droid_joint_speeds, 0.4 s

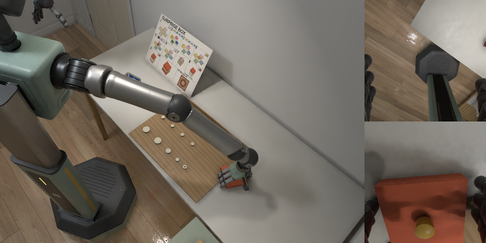R joints 31 85 -129 37 16 53 -15, 101 -852 24, 4 8 -100, -51 86 5, 122, tips 0 -71 145, 23 69 147, 0 69 146, -23 69 147. L joints 131 39 -107 117 -84 32 -105, 448 182 396, 0 0 -100, 0 -100 0, 126, tips 0 76 145, 23 -74 147, 0 -74 147, -23 -74 147. Torso joints 807. Base. Camera -494 -779 1252, 55 17 -82, 31 -95 1

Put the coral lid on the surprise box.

[0.00, 0.00, 0.00, 0.00, 0.00, 0.00, 0.00, 0.17, 0.000, 0.027, 0.001, 0.000, -0.023, 0.000, 0.000, -0.026, -0.001, 0.000, -0.023, 0.000, 0.00, 0.00, 0.00, 0.00, 0.00, 0.00, 0.00, 0.00, 0.000, 0.000, 0.000, 0.000, 0.000, 0.000, 0.000, 0.000, 0.000, 0.000, 0.000, 0.000, 0.000, 0.000, 0.000, 0.000]
